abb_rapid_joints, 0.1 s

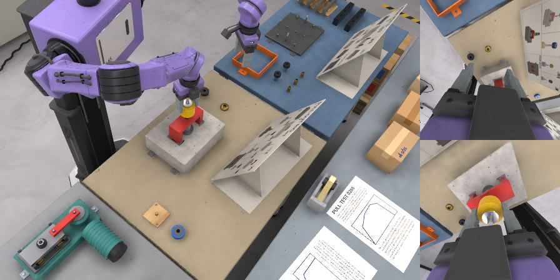R joints 119 11 60 110 -49 -71 138, 381 13 207, 0 -1 -100, -55 -84 1, 53. L joints 131 53 48 108 83 91 -124, 485 260 282, 0 0 -100, 64 -77 0, 70. Torso joints 834. Base. Camera 716 -770 1237, -16 54 -82, 91 40 8
T_ROB_R: MoveAbsJ [119.0,10.9,59.5,110.3,-48.6,-70.5,138.2], vmax, fine, tool0;
T_ROB_R: g_MoveTo 53.1;
T_ROB_L: MoveAbsJ [130.9,53.3,47.9,108.0,83.0,91.4,-123.6], vmax, fine, tool0;
T_ROB_L: g_MoveTo 70.3;
Set_torso [833.5];
Set_base [0.0,0.0,0.0];

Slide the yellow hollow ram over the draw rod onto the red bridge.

T_ROB_R: MoveAbsJ [116.2,9.8,57.6,110.0,-52.9,-67.6,138.9], vmax, fine, tool0;
T_ROB_R: g_MoveTo 43.3;
T_ROB_L: MoveAbsJ [131.0,53.4,47.9,108.2,83.0,91.4,-123.5], vmax, fine, tool0;
